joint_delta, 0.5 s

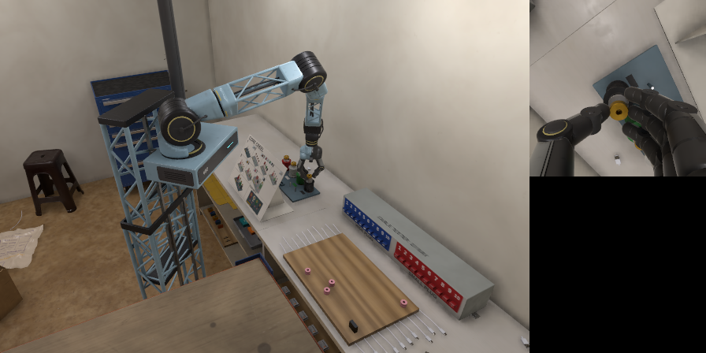R joints -38 73 34 89 -61 38 -87, 389 624 118, -1 0 -100, -98 -19 1, 25, tips 0 -23 175, 30 18 177, 0 25 178, -30 19 177. Torso joints 798. Base. Camera 758 -1016 1156, -30 79 -53, 94 34 -2

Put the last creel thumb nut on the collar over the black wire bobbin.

R458481434496590457817485t500507498i500500500m500490497r500499500 B500500500
